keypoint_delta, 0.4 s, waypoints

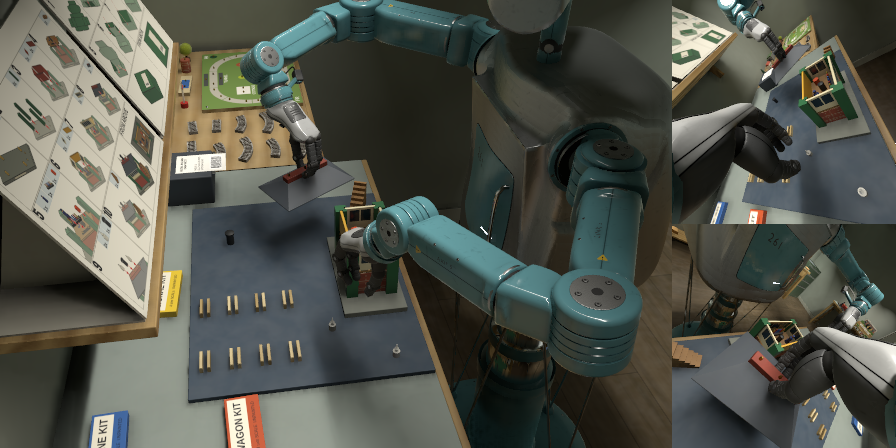R -65 736 1185, 3 100 -4, 63 -5 -78, 13, tips 15 31 124, 21 59 125, 4 59 126. L 38 753 856, -3 100 4, 62 5 -78, 25, tips 15 -27 124, 21 -67 126, 4 -67 125. Base. Camera 915, 0 60 80, 100 1 0

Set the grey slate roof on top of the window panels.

R548468439508500487503501522t501516495i499491497m500494497 L500500500503500497497499504t500500500i500500500m500500500
